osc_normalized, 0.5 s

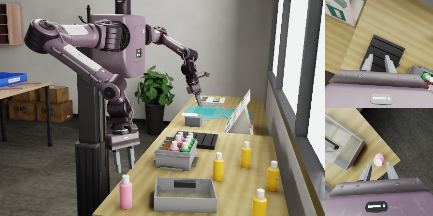R 229 -471 149, 13 -9 -99, -61 -79 -1, 42. L 367 363 209, 33 10 -94, 33 -95 1, 35. Base. Camera 621 -1544 624, -23 95 -23, 97 24 2

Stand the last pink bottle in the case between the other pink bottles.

[-0.004, -0.009, -0.005, -0.004, -0.012, 0.006, 0.24, 0.001, -0.002, 0.000, 0.000, 0.000, 0.000, 0.37, 0.000, 0.000, 0.000]
